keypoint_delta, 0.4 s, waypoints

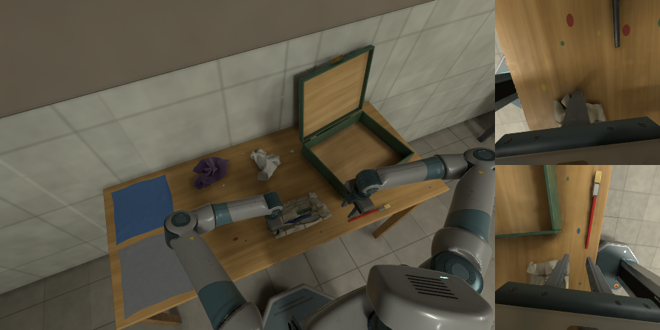R 394 1078 449, 0 100 0, 33 0 -94, 43. L 55 1154 405, 0 100 0, -36 0 93, 0. Base. Camera 1168, -3 84 54, 100 4 0

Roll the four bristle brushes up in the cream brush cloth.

R397511519498500499498499499 L500500500 B500500500
